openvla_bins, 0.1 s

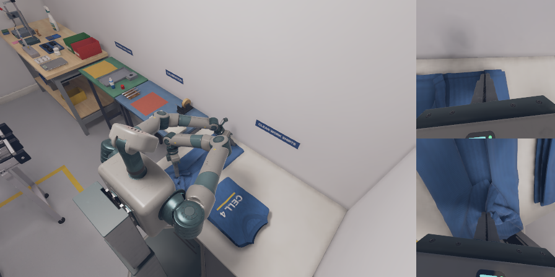R -198 231 1443, 8 88 47, 36 41 -84, 2. L 185 41 1646, 58 52 62, 64 18 -75, 3. Base. Camera 1276, 0 -67 -74

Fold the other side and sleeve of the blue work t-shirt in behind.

128 129 131 128 128 128 0 126 129 131 128 128 128 11 128 128 128
